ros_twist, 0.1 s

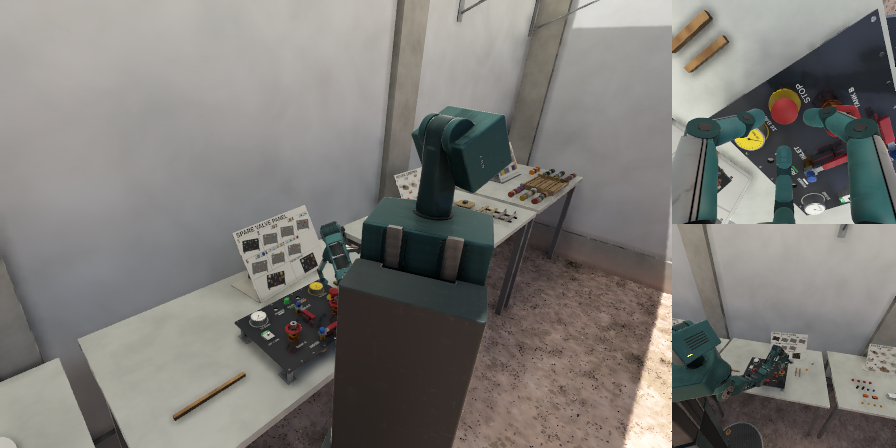R 498 348 146, 0 0 -100, -100 -9 0, 49, tips 0 -32 152, 29 16 152, -29 16 153. Base. Camera -569 -42 899, 85 32 -42, 36 -93 4

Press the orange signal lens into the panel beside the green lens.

twist: {linear: {x: 0.000, y: 0.000, z: 0.000}, angular: {x: 0.00, y: 0.00, z: 0.00}}
gripper: {position: 0.049}
thumb: {thumb_x: 0.000, thumb_y: 0.000, thumb_z: 0.000}
index: {index_x: 0.000, index_y: 0.000, index_z: 0.000}
middle: {middle_x: 0.000, middle_y: 0.000, middle_z: 0.000}
cmd_vel: {linear: {x: 0.053, y: 0.000}, angular: {z: -0.03}}
